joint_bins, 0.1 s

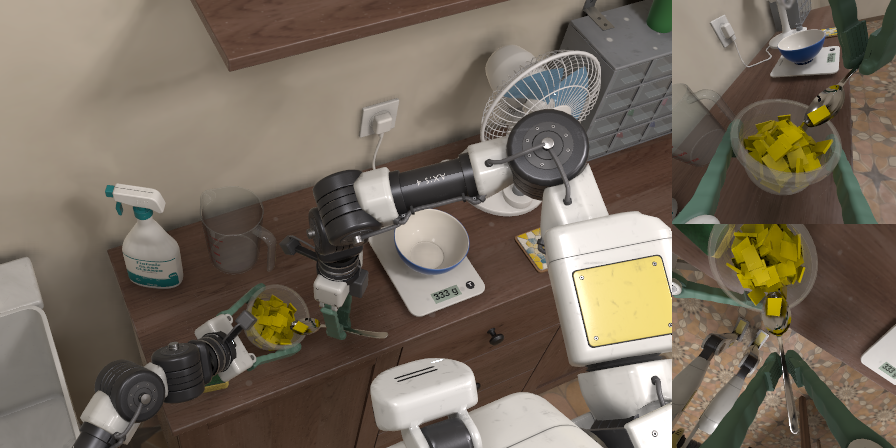R joints 143 12 -117 99 -67 26 -48, 523 -111 155, -13 -2 -99, 68 -73 -8, 6. L joints 72 29 -54 104 -40 -19 -150, 609 -27 94, 38 -79 -49, -90 -19 -39, 107. Torso joints 404. Camera -59 254 1349, 52 -30 -80, -42 -91 7

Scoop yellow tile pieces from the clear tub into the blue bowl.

127 127 127 124 127 132 126 0 130 127 127 129 127 124 128 212 128
